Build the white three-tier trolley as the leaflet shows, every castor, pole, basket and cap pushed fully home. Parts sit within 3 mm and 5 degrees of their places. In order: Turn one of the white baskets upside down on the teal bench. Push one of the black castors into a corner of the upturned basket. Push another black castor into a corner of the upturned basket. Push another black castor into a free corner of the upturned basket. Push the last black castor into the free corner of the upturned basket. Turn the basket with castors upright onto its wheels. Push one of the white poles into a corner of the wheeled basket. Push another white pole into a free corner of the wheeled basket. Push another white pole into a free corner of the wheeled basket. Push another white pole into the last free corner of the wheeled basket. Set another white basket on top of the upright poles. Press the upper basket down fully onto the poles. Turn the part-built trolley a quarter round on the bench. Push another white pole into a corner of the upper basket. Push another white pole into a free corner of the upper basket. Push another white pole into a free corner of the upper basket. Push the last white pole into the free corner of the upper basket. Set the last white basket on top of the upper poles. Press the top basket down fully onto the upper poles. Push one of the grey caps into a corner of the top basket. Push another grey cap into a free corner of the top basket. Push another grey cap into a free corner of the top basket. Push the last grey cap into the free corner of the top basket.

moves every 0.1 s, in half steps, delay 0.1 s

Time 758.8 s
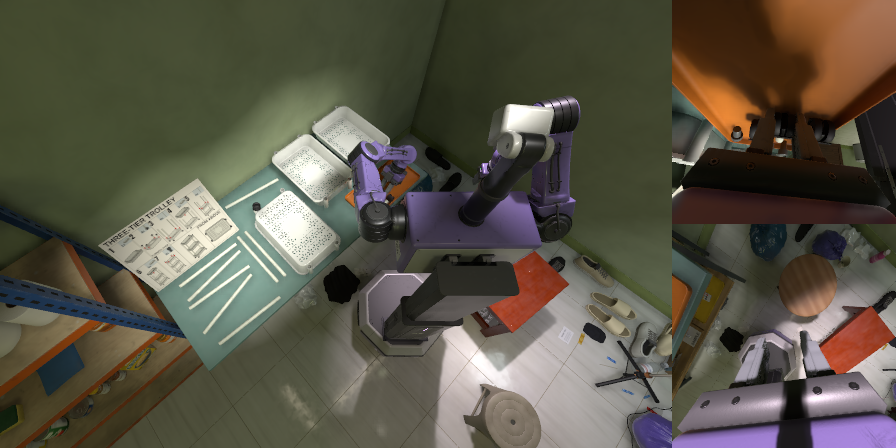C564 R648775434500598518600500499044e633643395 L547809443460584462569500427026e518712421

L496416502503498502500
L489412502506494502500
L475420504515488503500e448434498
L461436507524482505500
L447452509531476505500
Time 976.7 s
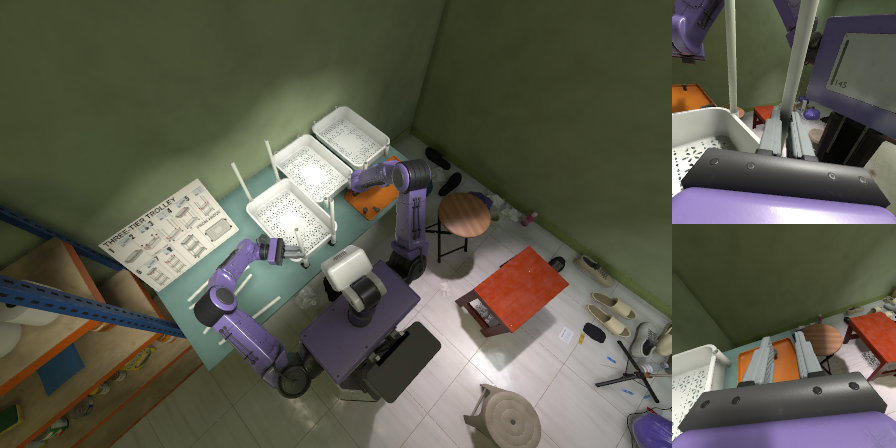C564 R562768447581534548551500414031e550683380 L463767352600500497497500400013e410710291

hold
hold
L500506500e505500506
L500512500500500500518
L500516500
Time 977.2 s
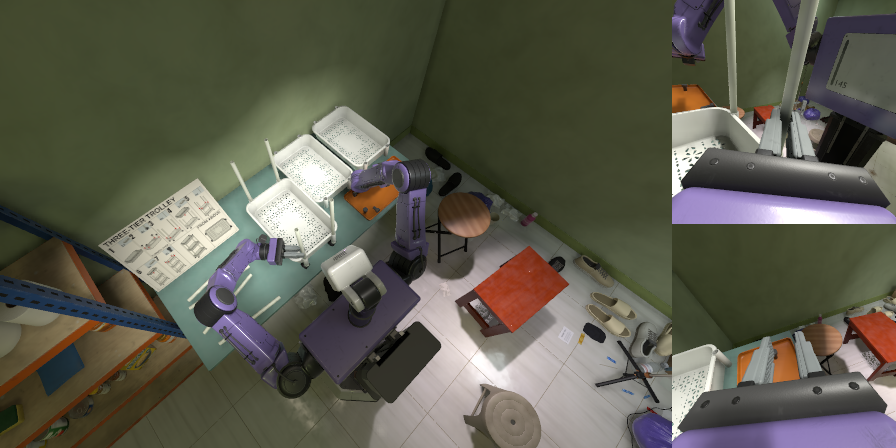C564 R562768447581534548551500414031e550683380 L463766352600500497497500400013e410710291

L501514498
L501510498
hold
L496500499
L486498500
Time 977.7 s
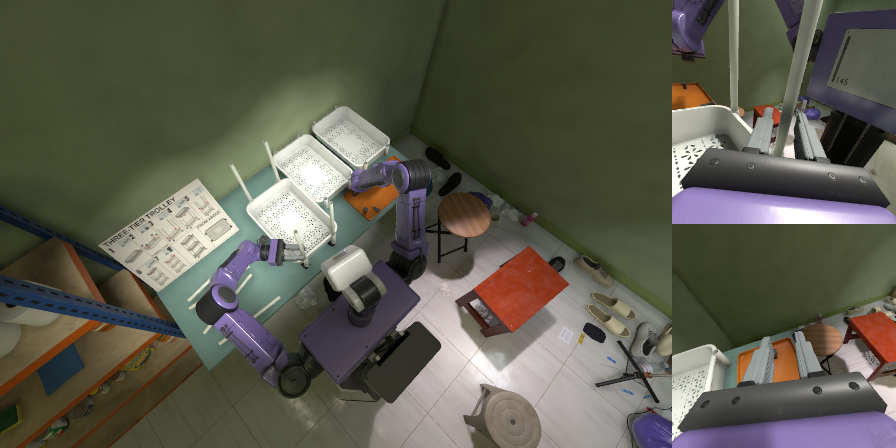C564 R562768447581534548551500414031e550683380 L463769352600500497497500400031e411711293

L464492502
L443486501
L434484503
L438484501
L456490500
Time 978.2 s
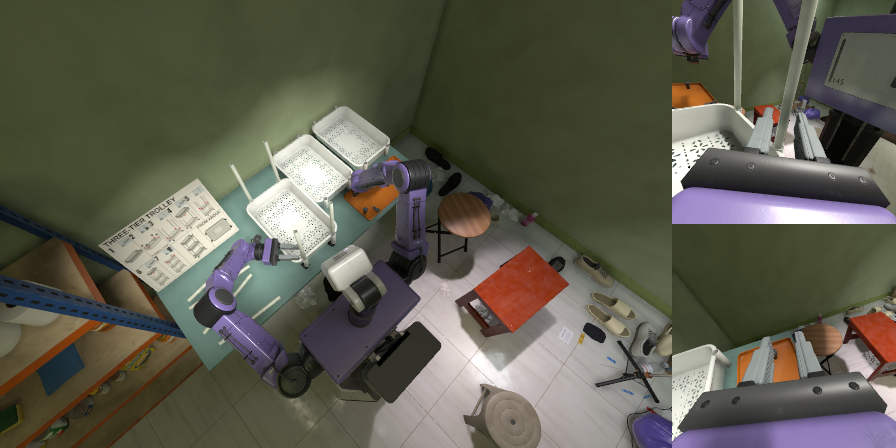C564 R562768447581534548551500414031e550683380 L457767352600500497497500400031e409712291

L476494500
hold
hold
hold
R493498500499498502507
R486498500498498503500
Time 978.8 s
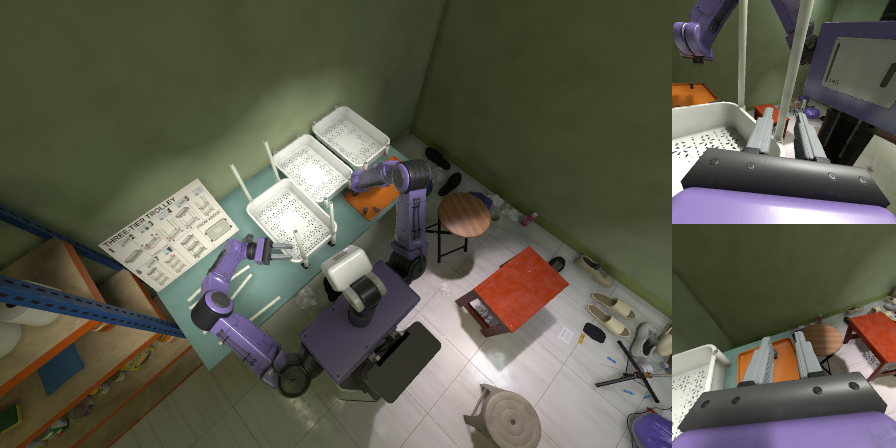C564 R562768447581534548551500414031e550683380 L451766352600500497497500400031e407714289

R468500497495496511500
R452504495492494519500
R433510494486490530500
R420518495483486537500e547500499
R413524495480484542500e555506505
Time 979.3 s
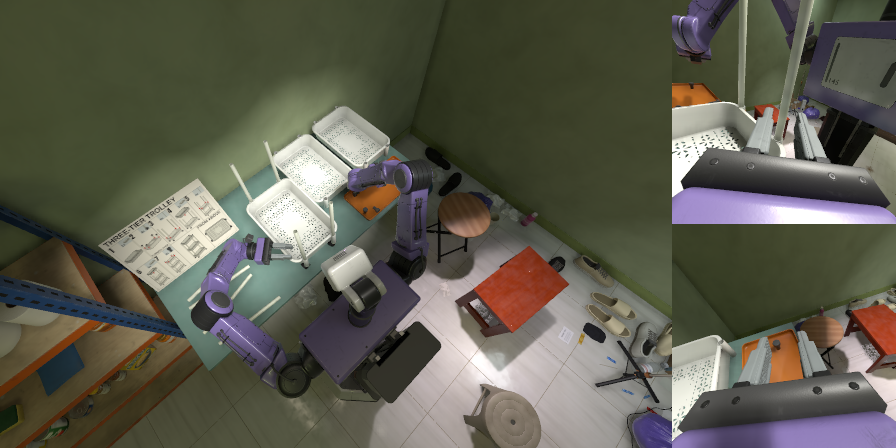C564 R556769447576542549554501416038e552682379 L451766352600500497497500400031e407714289

R410526493479484544500e557512509
R410528493479484544500e555516512
R408528491481486545500e551520514
R408528491479486547500
R408530491479486547500
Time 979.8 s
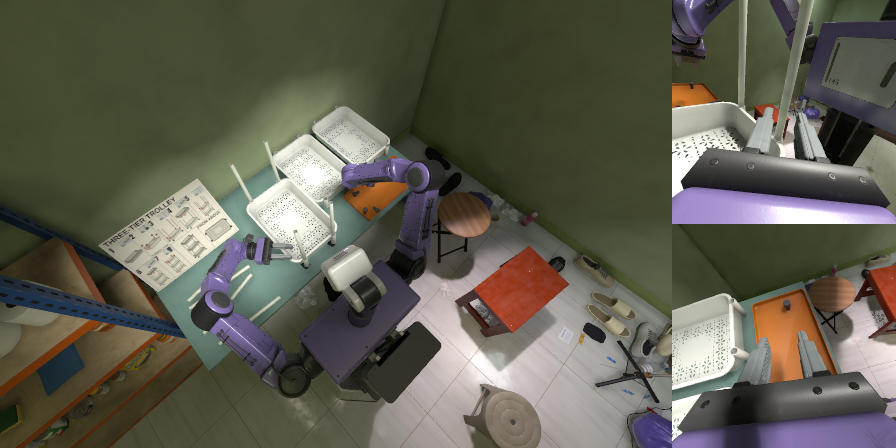C564 R541773445559564549560505420038e561684381 L451766352600500497497500400031e407714289

R408530491478484545500
R408528491478484545500
R409528490478484545500e542542527
R408528489477486547500e541548529
R410528488477486547500e537552531
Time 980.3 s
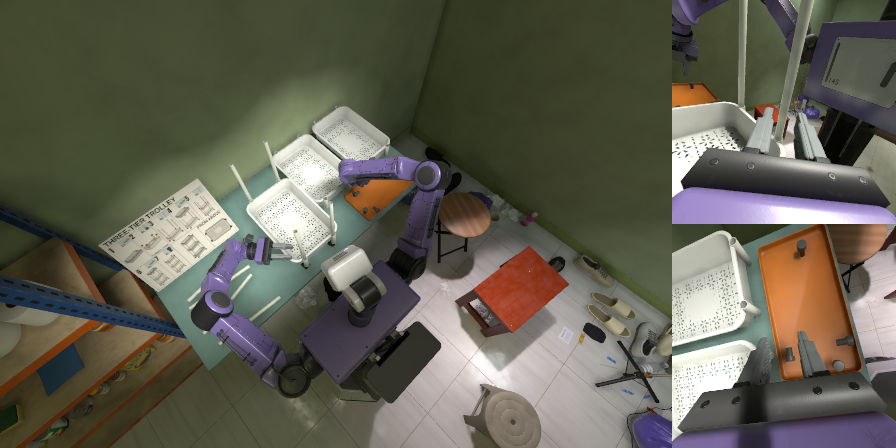C564 R524778444533584542565513425038e569690384 L451766352600500497497500400031e407714289

R410528488475486546500e531552529
R412528489476486544500e526554528
R412528489476486544500
R419530490478488541500
R427530493482488536500
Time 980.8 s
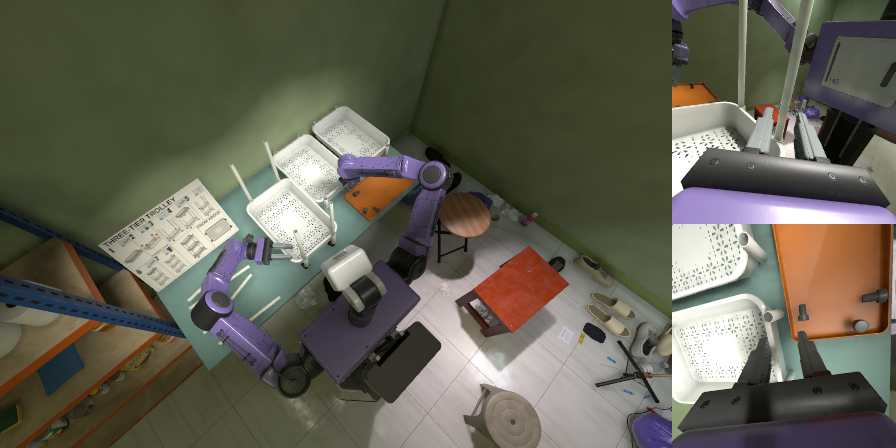C564 R505784441501596529567521428038e574699390 L451766352600500497497500400031e407714289

R443526494488492528500
R459522496492494519500
hold
R490508498
hold
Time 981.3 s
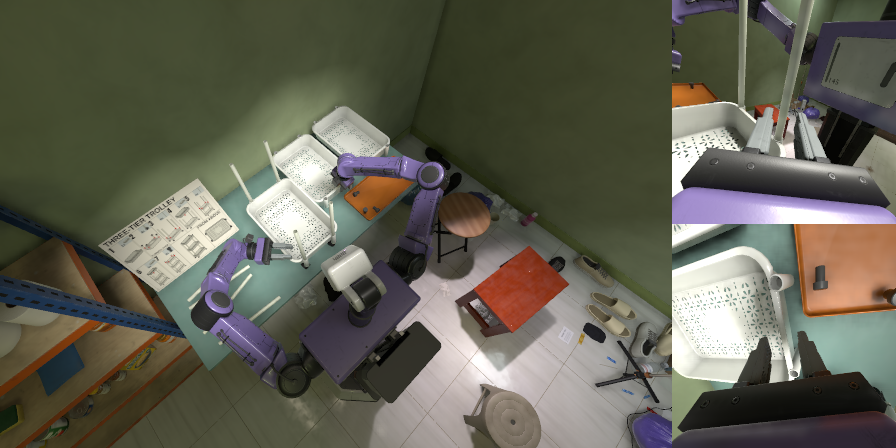C564 R495789440483596520566526430038e574705393 L451766352600500497497500400031e407714289

R498502499
hold
hold
hold
R500500500
hold
hold
R502498501
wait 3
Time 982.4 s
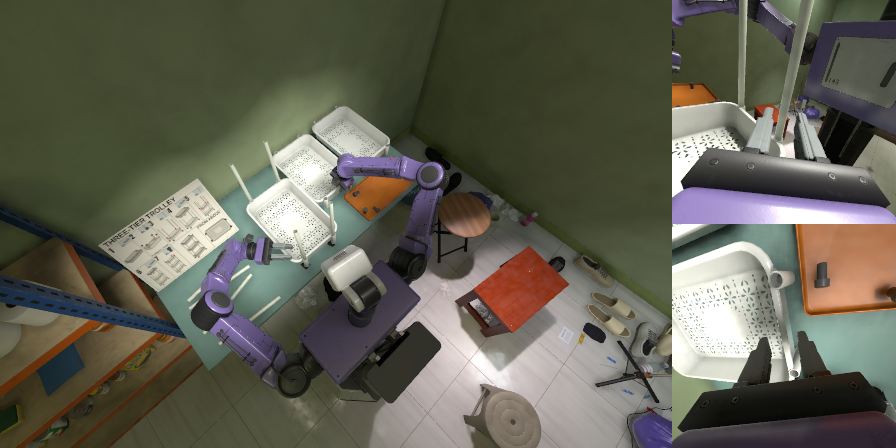C564 R494789440482596519566527430038e574706394 L451766352600500497497500400031e407714289

hold
R499510502
R498522503
R494540508
R492552511
R490562515
R488562514
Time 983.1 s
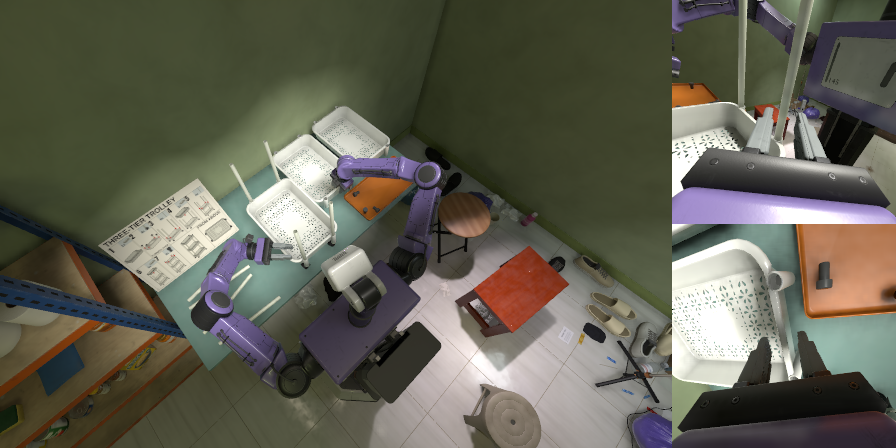C564 R494794441482596519566527430038e572707395 L451766352600500497497500400031e407714289

R489556512
R491546509e481522513
R495536507
R497526505
R498516503
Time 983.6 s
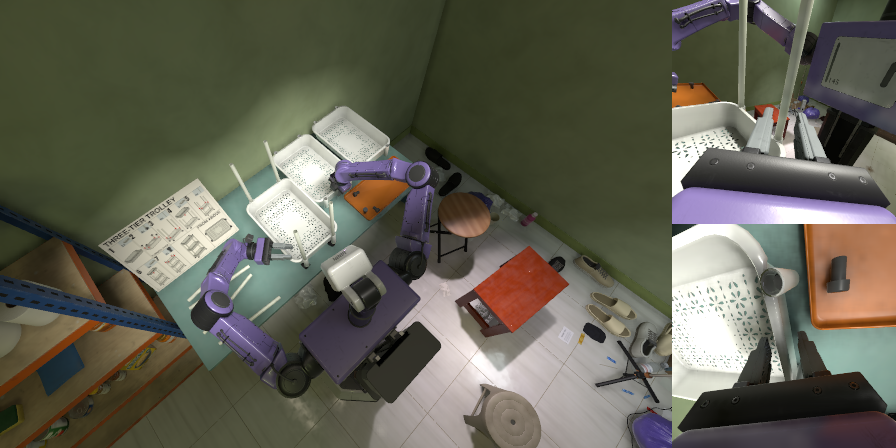C564 R492804444482596519566526430038e567710398 L451766352600500497497500400031e407714289

hold
hold
hold
R500500500500500500462
hold
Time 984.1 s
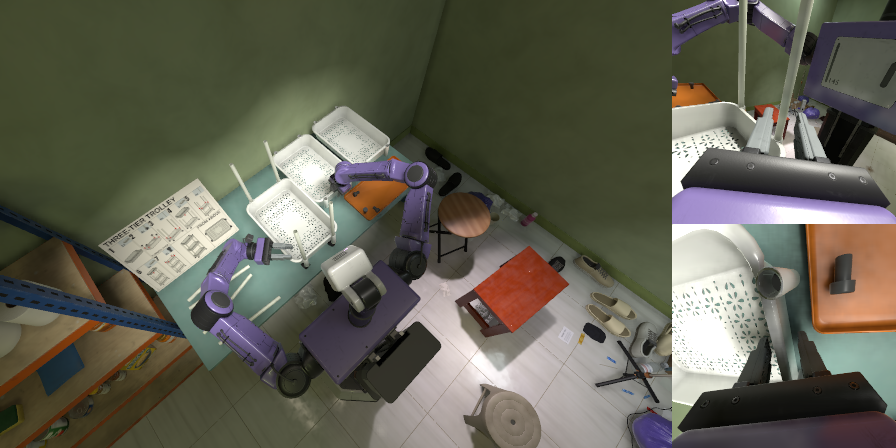C564 R492806444482596519566527430038e566712398 L451766352600500497497500400031e407714289

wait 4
R500498500
R500492500
R500482500
R501466498
R500448500
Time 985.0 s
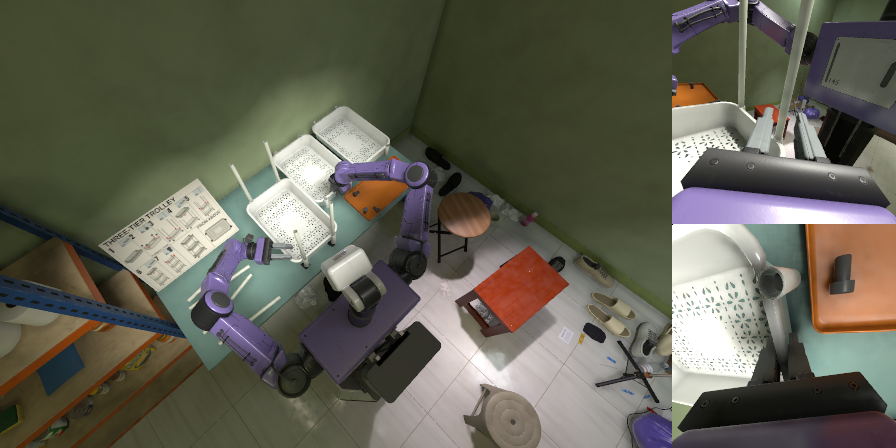C564 R492805444482597519566526430016e566711398 L451766352600500497497500400031e407714289

R500434500
R500422500
R500418500
R500418500
R500422500e519482487
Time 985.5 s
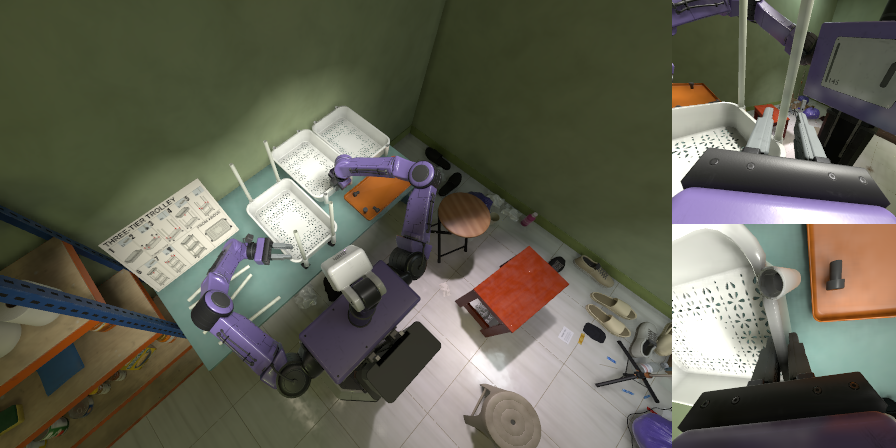C564 R492794444483597519566525430016e569707396 L451766352600500497497500400031e407714289

R498436499
R498452499
R500470500
hold
hold
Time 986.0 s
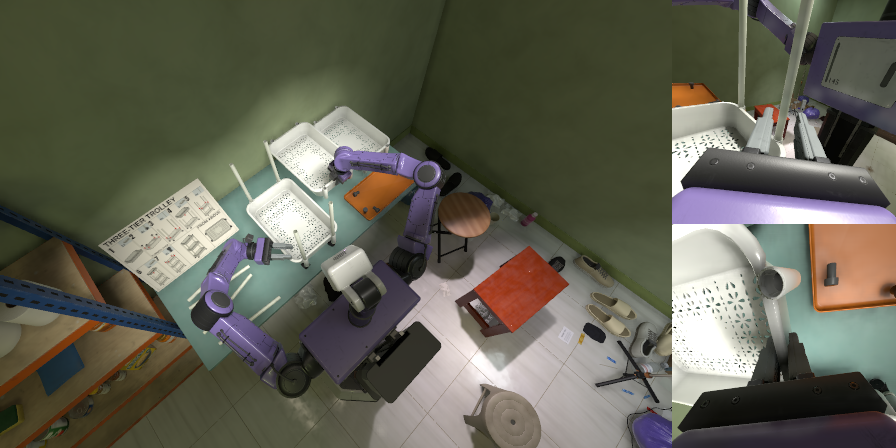C564 R492783444482597519567526430016e571704394 L451766352600500497497500400031e407714289

hold
hold
R499498502503500502500
R499492502e503494500 L500492500e502492501
R498480499e503484500 L500482500e502480501
R498464499e503468500 L500466500e502464501
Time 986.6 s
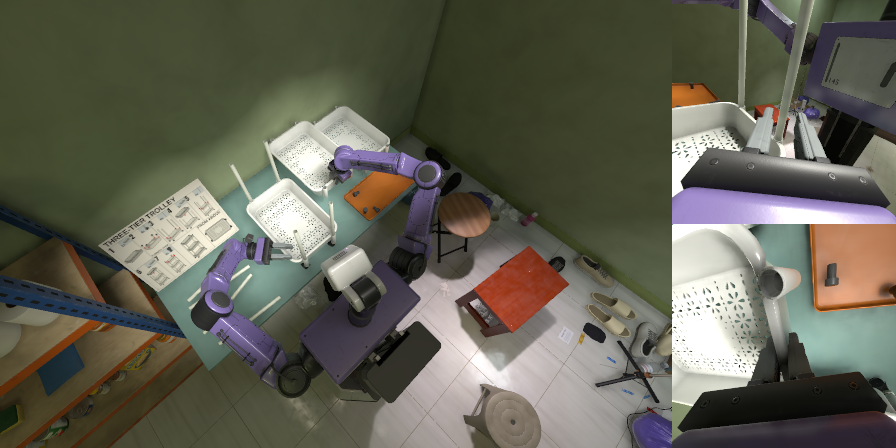C564 R492782444482597519567526430016e571704394 L451766352600500497497500400031e407714289

R500446497e503454500 L501450498e500450500
R500432500e504442498 L501434498e500438497
R500426500e504438498 L501426498e501432496
R500428500e504438498 L500430500e500434497
R500432500e503438500 L498434499e501438498
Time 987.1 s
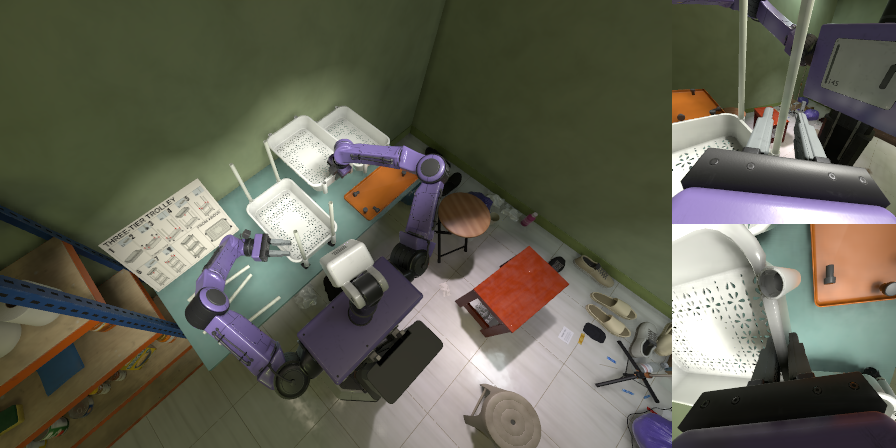C564 R492772444482597519567526430016e571696393 L451755352600500497497500400031e407705289

R500436500e503440500 L498438499e500440500
R500440500e502442501 L498442499e500442500
R500440500e502442501 L501442498e500442500
R500440500e502442501 L501442498e500442500
R500440500e502442501 L501442498e500442500
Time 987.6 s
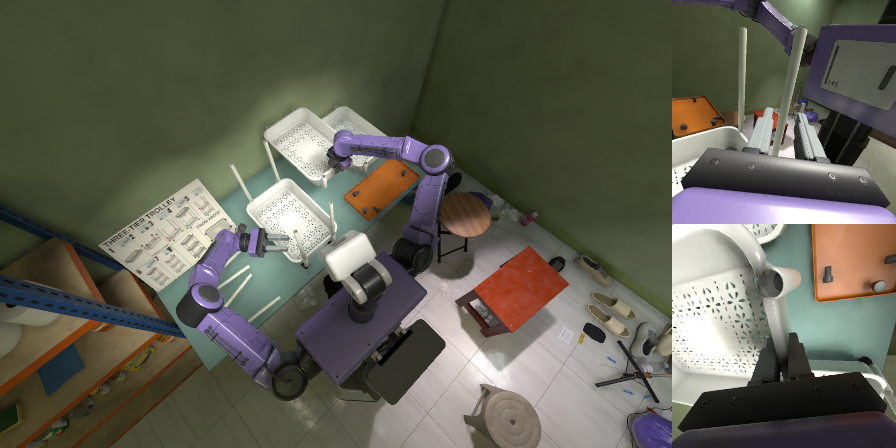C564 R492761444482597519567526430016e572684393 L451745352600500497497500400031e407693289

R500438500e503440500 L500440500e500440500
R500436500e503440500 L500438500e500440500
R500438500e503440500 L500440500e500440500
R498438499e502440501 L501440498e500440500
R498444499e502442501 L501446498e500442503
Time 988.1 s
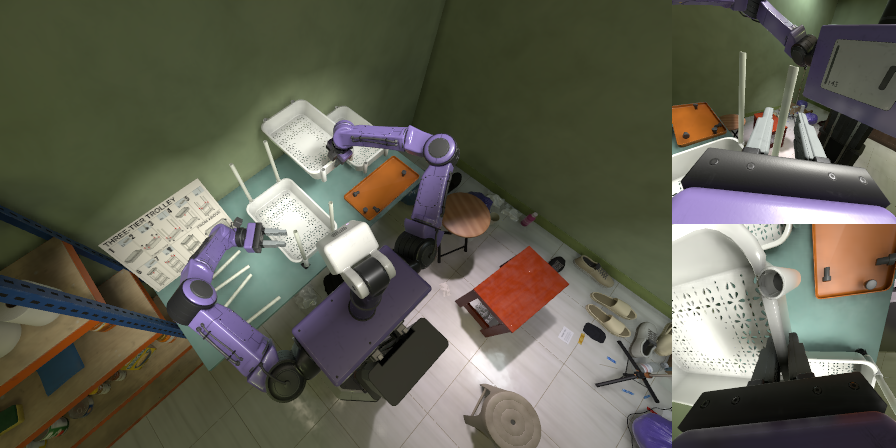C564 R492749444482597519567526430016e572673393 L451733352600500497497500400031e407682289

R498454499e500448503 L501456498e501450506
R500470500 L498472499
hold
L500494500
hold
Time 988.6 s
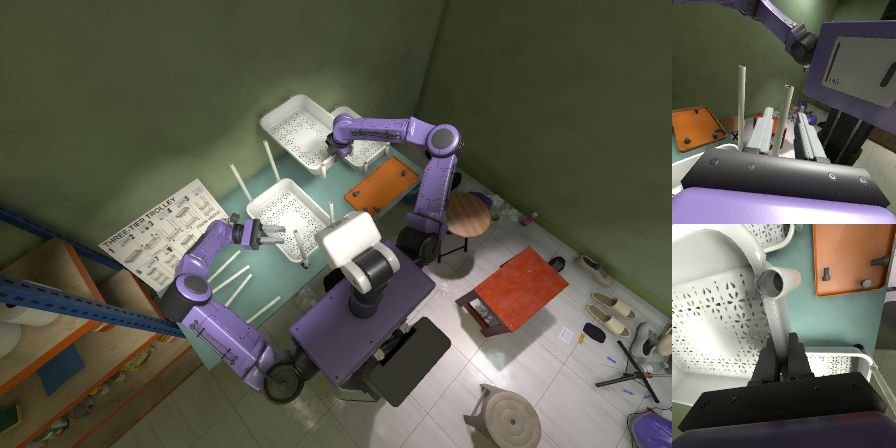C564 R492742444482597519566526430016e571664394 L451726352600500497497500400031e407674289

hold
hold
R503484495503500502500 L497500500501498498540
R507472490 L491504506501494496540
R515448479509500501500 L482510515501486491540
R522428469514502498500 L475516522500478486524
